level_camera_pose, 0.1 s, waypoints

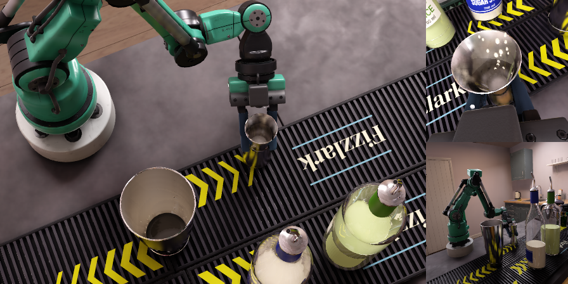R 59 962 350, 5 60 -80, -100 0 -6, 28. Camera 1026, -1 94 34, 100 1 0
R515741338505560420400500494028

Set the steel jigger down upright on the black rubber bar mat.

R515740338505561421400500494068
